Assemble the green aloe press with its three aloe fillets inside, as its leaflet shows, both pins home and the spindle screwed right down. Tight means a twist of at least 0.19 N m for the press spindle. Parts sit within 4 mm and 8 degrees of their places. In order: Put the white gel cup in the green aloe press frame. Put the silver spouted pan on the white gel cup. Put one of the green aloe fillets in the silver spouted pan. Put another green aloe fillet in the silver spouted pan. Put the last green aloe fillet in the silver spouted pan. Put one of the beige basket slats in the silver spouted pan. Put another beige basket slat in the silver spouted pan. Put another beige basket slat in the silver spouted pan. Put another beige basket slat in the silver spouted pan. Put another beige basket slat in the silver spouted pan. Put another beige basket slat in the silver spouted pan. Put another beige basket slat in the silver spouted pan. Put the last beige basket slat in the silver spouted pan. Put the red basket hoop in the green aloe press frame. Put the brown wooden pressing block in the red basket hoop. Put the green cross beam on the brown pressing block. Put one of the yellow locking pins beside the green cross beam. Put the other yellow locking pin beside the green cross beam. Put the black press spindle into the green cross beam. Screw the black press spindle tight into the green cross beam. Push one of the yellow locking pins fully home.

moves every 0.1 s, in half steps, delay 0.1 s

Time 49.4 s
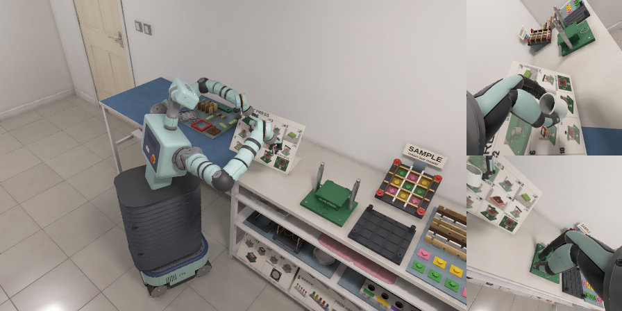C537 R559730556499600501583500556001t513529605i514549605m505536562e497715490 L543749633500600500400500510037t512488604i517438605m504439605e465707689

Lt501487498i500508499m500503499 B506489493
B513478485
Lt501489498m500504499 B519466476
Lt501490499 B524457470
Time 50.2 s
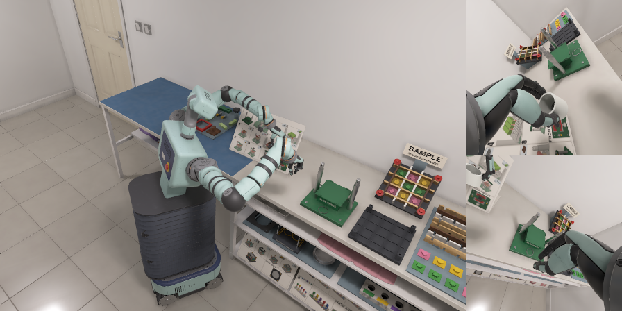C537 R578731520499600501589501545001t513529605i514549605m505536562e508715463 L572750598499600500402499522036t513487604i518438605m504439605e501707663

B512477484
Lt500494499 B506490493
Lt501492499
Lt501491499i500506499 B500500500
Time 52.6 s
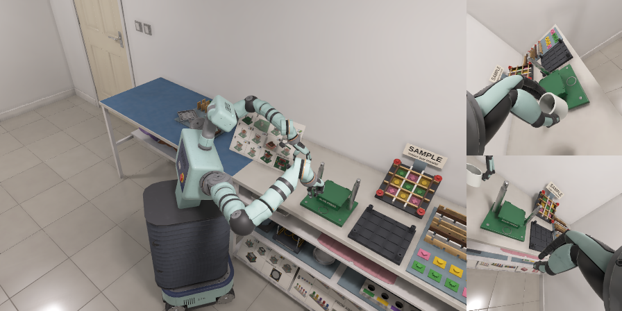C537 R591730486499600500594500534001t513529605i514549605m505536562e516715436 L594749564500600499406500533036t513487604i518438605m503439605e532707636

B505491494
B505492495
B504492495
B504493495
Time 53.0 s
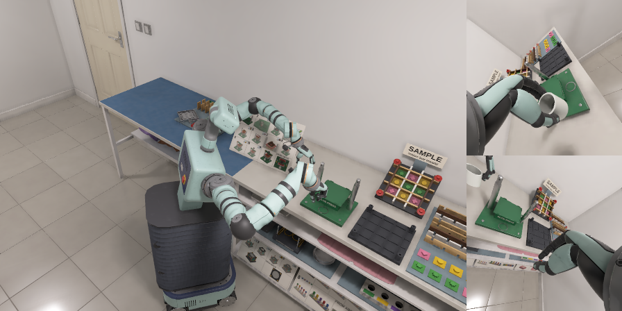C537 R593730480500600501595500532001t513529605i514549605m505536562e516715432 L598749558500600499406500535036t513487604i518438605m503439605e537707631

B504493495
B503494496
B503495497
B503495497
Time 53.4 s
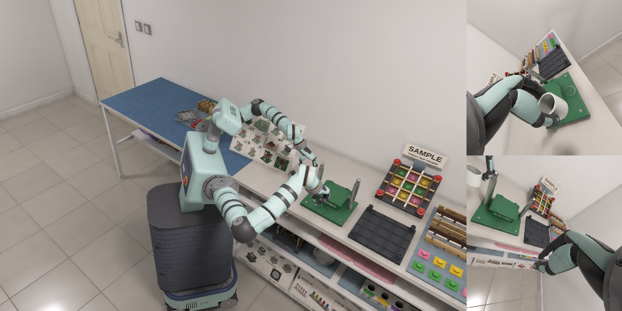C537 R594730476500600500595500531001t513529605i514549605m505536562e517715428 L600749554500600499407500536036t513487604i518438605m503439605e540707628

B503496497
B502497497
B501497498
hold
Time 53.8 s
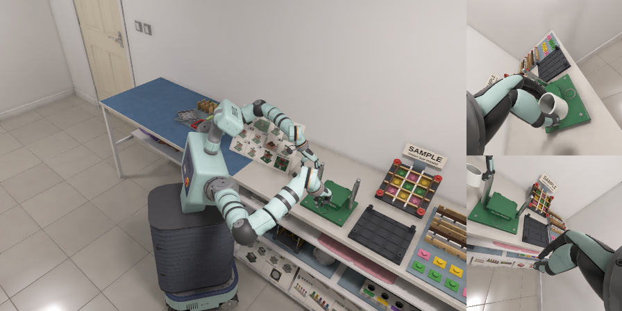C537 R595730473500600500595500530001t513529605i514549605m505536562e517715426 L602749551500600499407500537036t513487604i518438605m503439605e543707626

B501499499
hold
hold
hold
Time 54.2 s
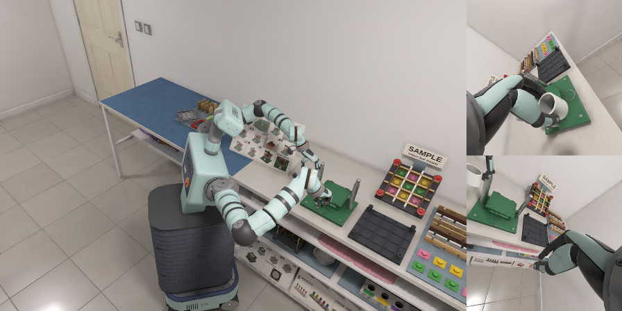C537 R595730472500600500595500530001t513529605i514549605m505536562e518715426 L602749550500600499407500538036t513487604i518438605m503439605e543707625

hold
hold
hold
hold
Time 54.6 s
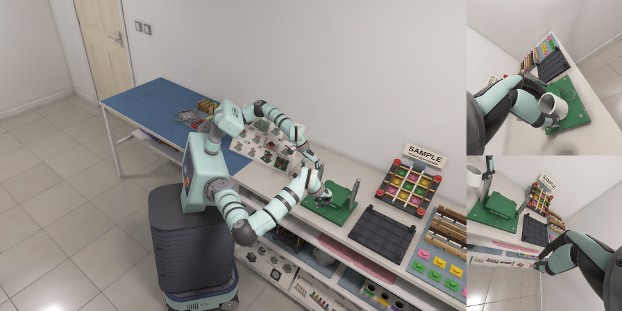C537 R595730472500600500595500530001t513529605i514549605m505536562e518715426 L602749550500600499407500538036t513487604i518438605m503439605e543707625

hold
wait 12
L499510490
L504526478
L518548469500502500500
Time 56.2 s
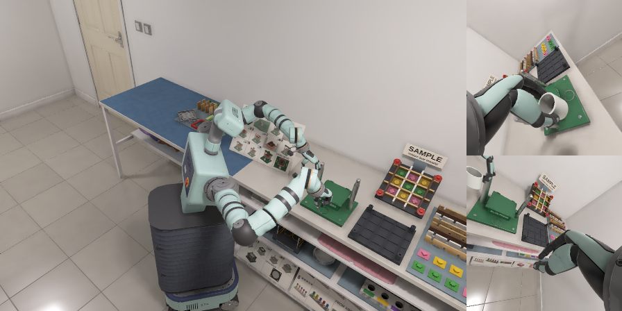C537 R595730472500600500595500530001t513529605i514549605m505536562e518715426 L602751549500600499407500538036t513487604i518438605m503439605e544708624

L532566466
L542576471500502500500t500491499i500506499
L548578475t500490499m500503499
L550578479498504498500t500489499i499507499
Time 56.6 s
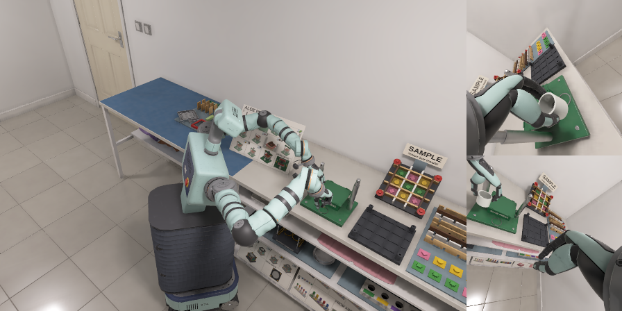C537 R595730472500600500595500530001t513529605i514549605m505536562e518715426 L610767541499600500408499539036t512487604i518438605m503439605e549717615

L551578482t501489499
L551574484500502498500t501490499
L547566487500502498500t501491499i500507499
L537550491t500493499i500506499
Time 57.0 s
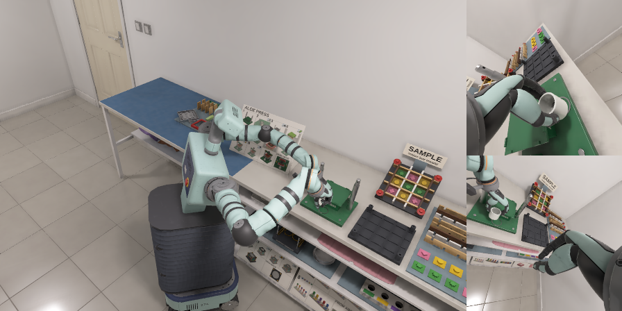C537 R595730472500600500595500530001t513529605i514549605m505536562e518715426 L622784537498600500409498541035t513487605i517438605m503440605e551732603

L525534494m501502499
L510516499t500494499i500505499
L500502502
Lt500492499
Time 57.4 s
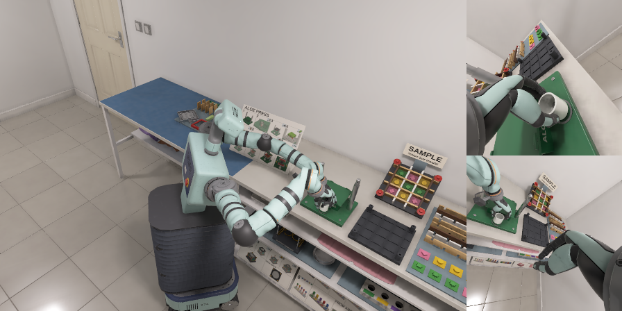C537 R595730472500600500595500530001t513529605i514549605m505536562e518715426 L627791535499600500409499541036t512487605i518438605m504440605e550740594

Lt500491499i500505499
Lt501489499i500506499
L496502506496500500500m500503500
L497506508494500502500i499507499
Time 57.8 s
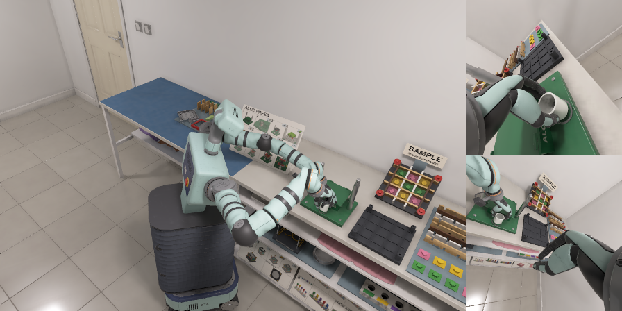C537 R595730472500600500595500530001t513529605i514549605m505536562e518715426 L627791535499600499409500541036t512487605i518438605m504439605e550740594

L497508508494500502500t501491499m500503499
L496506504
L496506504
L498506504
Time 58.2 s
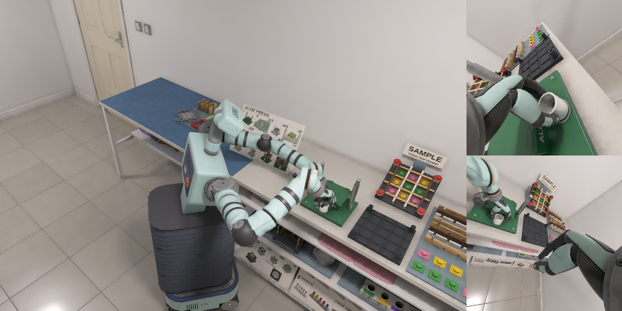C537 R595730472500600500595500530001t513529605i514549605m505536562e518715426 L627793536499600496409500542035t513487605i517438605m504440605e550742596

hold
hold
Lt500493499i500504499m500502499
Lt500498500i500502500m500501500
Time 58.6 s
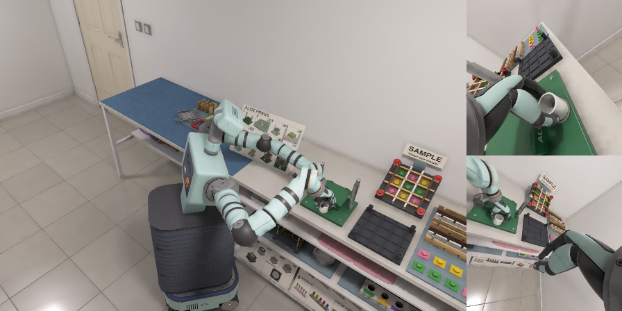C537 R595730472500600500595500530001t513529605i514549605m505536562e518715426 L627794536499600496409501542036t513487605i517438605m504440605e550742595

Lt500501500i500499500m500499500
Lt500501500i500499500m500498500
Lt500502500i500498500m500498500
Lt500502500i500497500m500497500
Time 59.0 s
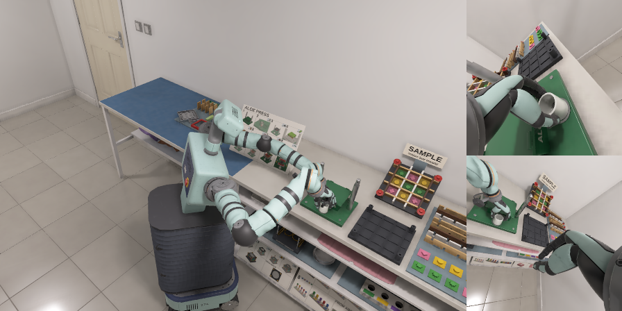C537 R595730472500600500595500530001t513529605i514549605m505536562e518715426 L627794536499600496409501542039t513489605i517437605m505439605e550742595

L496498504t500505500i500493500m499491500
Lt500508500i500490500m499485500
Lt500505500m498484500
Lm498486500
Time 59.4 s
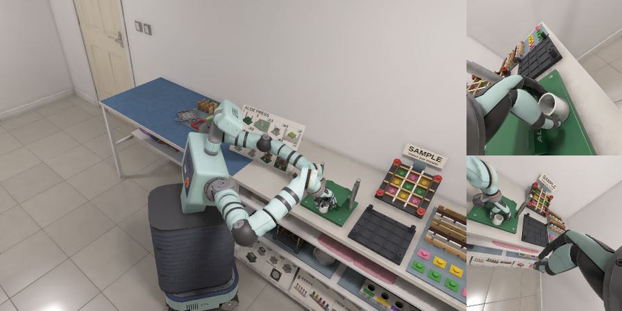C537 R595730472500600500595500530001t513529605i514549605m505536562e518715426 L627794536499600496409500542053t512495605i518429606m505430605e550743596

Lm497490499
hold
L500492506m496496499
L500480506m496498500
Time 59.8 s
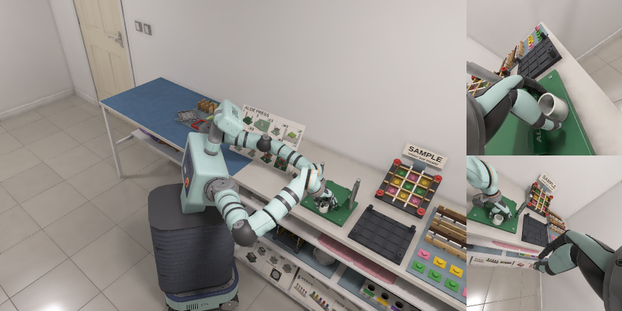C537 R595730472500600500595500530001t513529605i514549605m505536562e518715426 L627794535498600496409500542060t512496605i518426605m505421605e550743596

L498464506m496499500
L489456513500502500500
L476454522500506500500m497501500e505466542
L459450535500510500500
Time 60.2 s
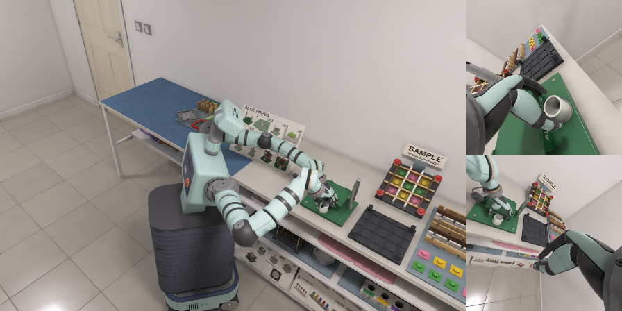C537 R595730472500600501595500530001t513529605i514549605m505536562e518715426 L626788537498600497410500544060t512496605i518426605m502421605e551739598

L445446544502516500500m501503500
L436442550502520500500m502504500
L434440551502522502500m502503500
L434442551502522502500
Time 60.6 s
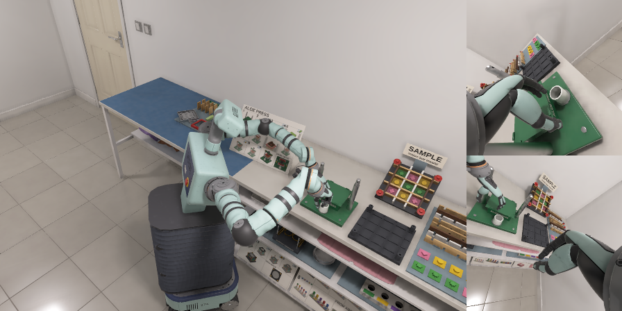C537 R595730473500600501595500530001t513529605i514549605m505536562e518714426 L614777547499600498416501555059t512496605i518426605m502424605e551730617

L438444550502522502500
L451456539502516502500
L466470526502510502500
L481482513502506502500
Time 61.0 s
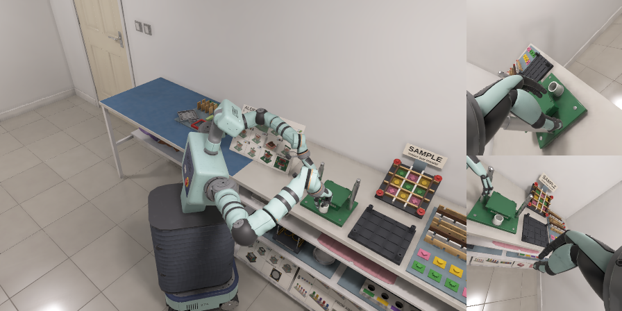C537 R595730473500600500595500530001t513529605i514549605m505536562e517714426 L604767556499600499424500565058t512496605i518426605m503425605e546724633

hold
hold
hold
B500501501
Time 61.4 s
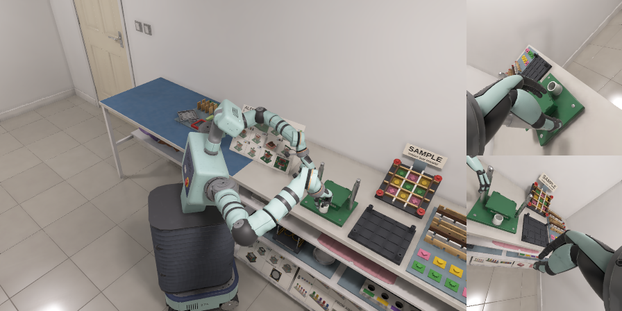C537 R595730472500600501595500530001t513529605i514549605m505536562e517714426 L602766557498600500425499566058t512496605i518426605m503425605e546723635

B497504507
B491511519
B485519532
L491492509498500498500 B480526544
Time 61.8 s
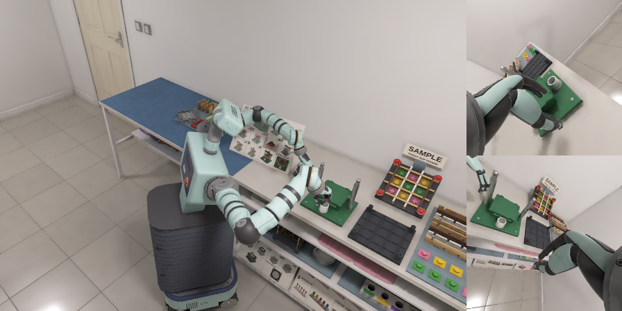C537 R596731479499600501594500534001t513529605i514549605m505536562e519714429 L599766564498600500423498563058t512496605i518426605m503425605e541723639

B475532555
B471537564
L496498499 B468540570
B466541572
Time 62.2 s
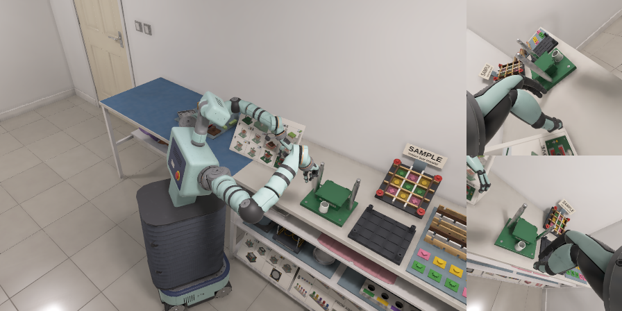C537 R590730517499600500587500550001t513529605i514549605m505536562e523714450 L579766600499600499413499549058t512496605i518426605m503425605e511723662

B465542573
B467540571
B470537566
B473534559
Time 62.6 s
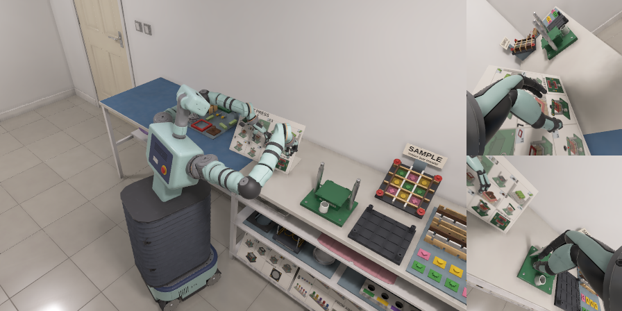C537 R574730558500600500574500567001t513529605i514549605m505536562e524715479 L545765638499600499404500529058t512496605i518426605m503425605e466723682

B478529549
B483521537
B489514524
B496507511
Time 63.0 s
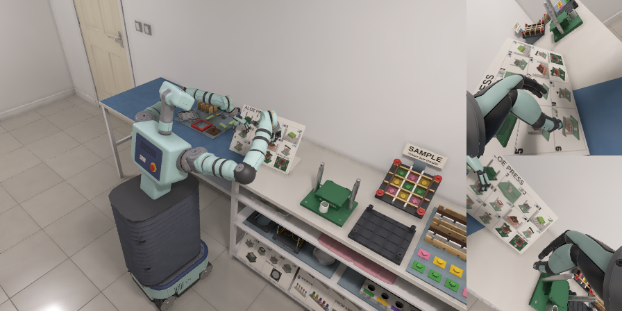C537 R559729583500600500564500577001t513529605i514549605m505536562e521714499 L520765657500600499401500515058t512496605i518426605m503425605e433723691

B501505508
B506511517
B510520530
B513528543
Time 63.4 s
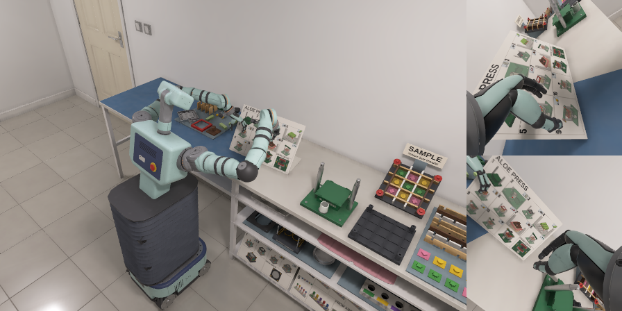C537 R559731591499600501560500580001t513529605i514549605m505536562e521714507 L516766664498600500401499511058t512496605i518426605m503425605e425724695

B515536554
B517542562
B519546569
B520548573
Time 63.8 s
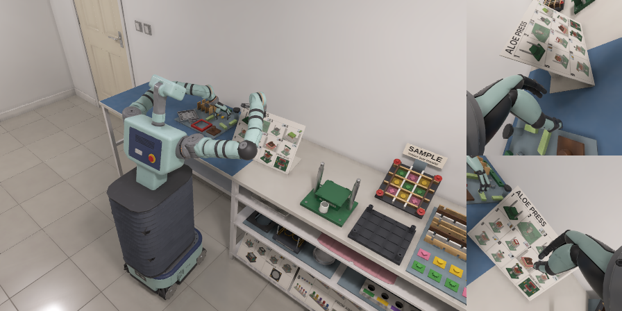C537 R544730635499600500546500589001t513529605i514549605m505536562e523714541 L489766699499600499400499493058t512496605i518426605m503425605e397724711

B520549574
B520548572
B518545567
B516540560
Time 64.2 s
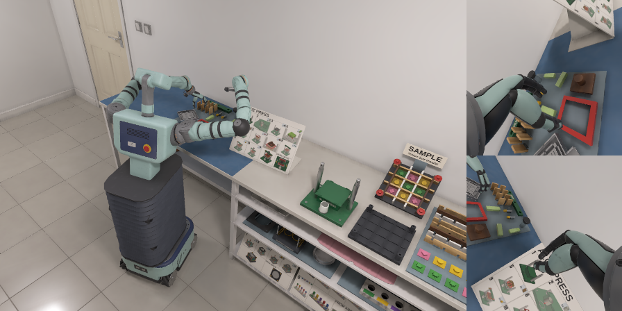C537 R517730685499600500525501597001t513529605i514549605m505536562e517714588 L449766735500600498404499472058t512496605i518426605m503425605e357723726

B514533551
B512526539
B508518526
B504508513
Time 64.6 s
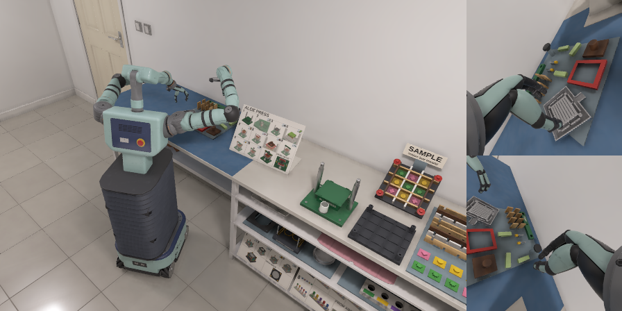C537 R493730712500600500511500599001t513529605i514549605m505536562e507715619 L419766752500600499409500458058t512496605i518426605m503425605e327723731

hold
hold
hold
hold
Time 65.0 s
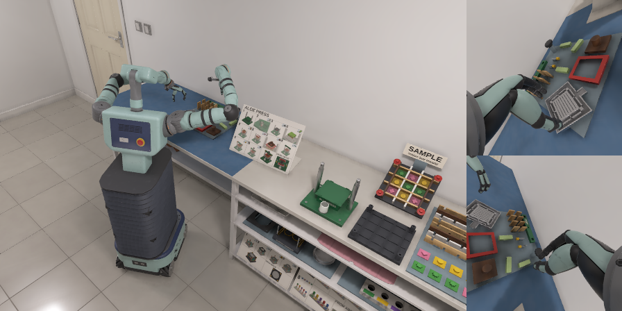C537 R492730714499600500510500600001t513529605i514549605m505536562e505715624 L417765753500600499410499457058t512496605i518426605m503425605e323723731

hold
hold
hold
hold
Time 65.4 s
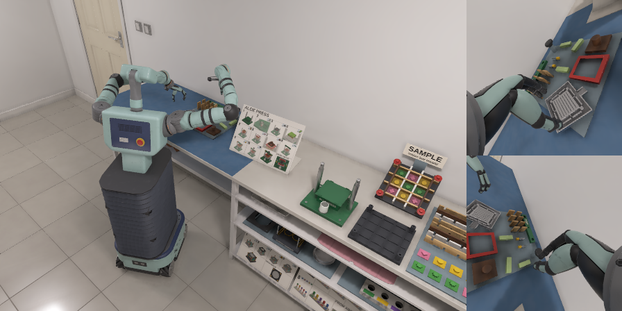C537 R492730714500600500510500600001t513529605i514549605m505536562e505714624 L417766754500600499410499457058t512496605i518426605m503425605e323723731

hold
hold
Lt500501500i500498500m500502500
Lt500504500i499494500m501515495
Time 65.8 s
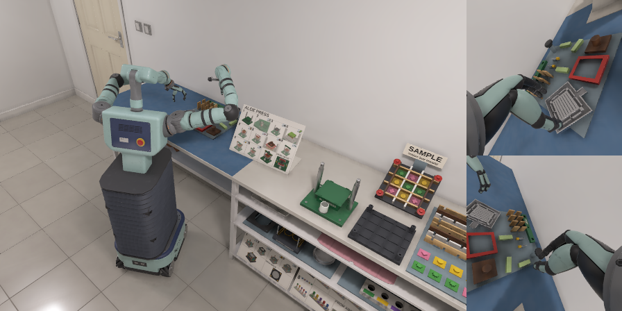C537 R492730714499600500510500600001t513529605i514549605m505536562e505714624 L417766753500600499410499457058t512496605i518426605m503425605e323723731

Lt500510500i497489500m501531481
Lt501513499i496488499m502533466
Lt500510498i496492498m502522465
Lm501509477
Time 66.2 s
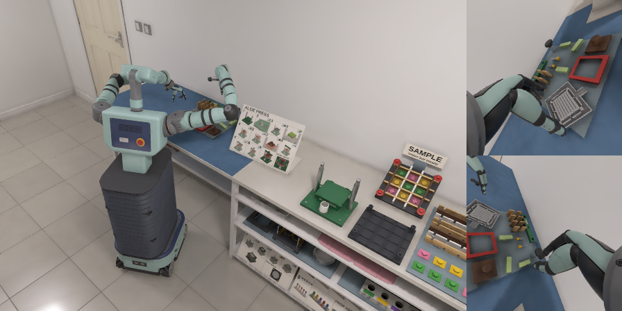C537 R492730714499600500510500600001t513529605i514549605m505536562e505714624 L417766753500600499410499457059t513507604i514413605m504459579e323723731

Li499498499
Lm500501496
hold
hold
R492504503500492500500t500502499 L492514507500502500500t500490502i500505501
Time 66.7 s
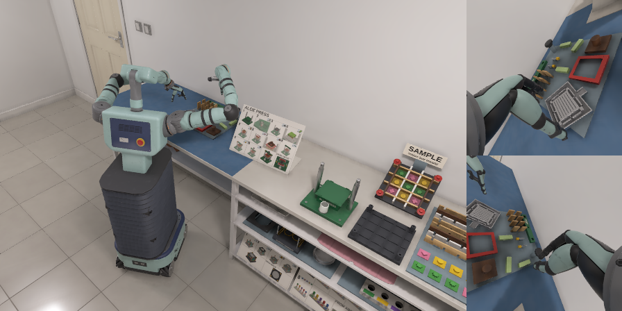C537 R492730714499600500510500600001t513529605i514549605m505536562e505714624 L417766753500600499410499457059t512510603i513414605m505463563e323723731

R486514509502484499500t500501500 L487534519500504500500t500485502i500510501
R476526517502476499500 L480558534502506499500t500484501i500511500
R470534523501466497500i500499500 L473578545502506499500t500489500
R468536524501462497500 L471586550502508499500t500490500
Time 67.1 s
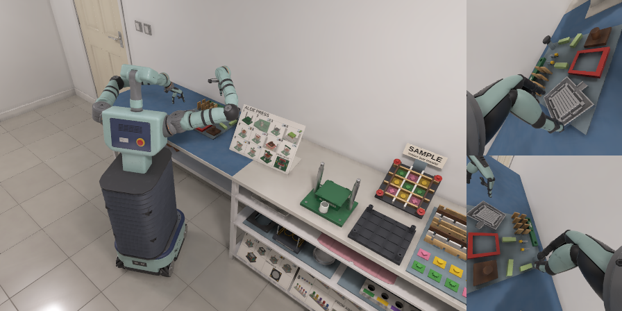C537 R490734716500600500498500600000t513530605i514549605m505536562e505715625 L415773758500600499408499460041t512497605i513424607m505464563e322729732

R470536523502462499500 L472582548502508499500t500488500i500505499
R470538523504462499500 L478564535502506499500t500488500i500511500
R470538523504464499500 L485542524t500490500i500512500
R467538522502464499500 L491520511502502499500t500490500i500512500
